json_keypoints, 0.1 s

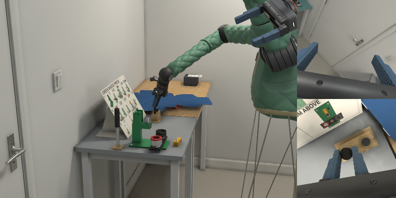R 731 -418 106, 34 -9 -94, -27 -96 0, 23. L 220 760 705, 88 25 -40, 41 -82 40, 110. Base. Camera 235 1937 842, 21 -94 -28, -98 -22 -1
{"right": {"points": [689.8, -407.0, 218.7, 736.6, -397.6, 106.5, 724.9, -439.0, 106.4]}, "left": {"points": [113.8, 730.4, 753.2, 246.4, 706.8, 731.2, 192.9, 812.9, 678.6]}, "base": [0.0, 0.0, 0.000]}

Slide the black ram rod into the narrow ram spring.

{"right": {"points": [687.2, -395.4, 244.1, 730.9, -395.9, 131.9, 725.6, -415.8, 131.8]}, "left": {"points": [112.6, 730.3, 753.4, 245.2, 706.7, 731.5, 191.7, 812.8, 678.8]}}
